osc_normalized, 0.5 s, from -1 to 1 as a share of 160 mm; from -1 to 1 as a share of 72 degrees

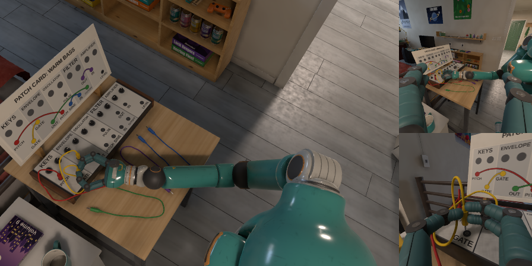R 627 -127 91, 96 28 1, 28 -96 2, 3, tips 0 -12 130, 12 7 130, -12 9 131. L 326 207 350, 28 -96 -7, -96 -28 -2, 126, tips 0 75 145, 12 -74 147, -12 -74 147. Base. Camera 286 175 1071, 3 -51 -86, -93 -33 15

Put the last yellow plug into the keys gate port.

[-0.003, -0.009, -0.050, -0.012, -0.007, 0.000, 1.00, 0.000, 0.000, 0.000, 0.000, 0.000, 0.000, 0.000, 0.000, 0.000, 0.000, 0.000, 0.000, 0.000, 0.000, 0.000, -1.00, 0.000, 0.000, 0.000, 0.000, 0.000, 0.000, 0.000, 0.000, 0.000, 0.000, 0.000, 0.000]
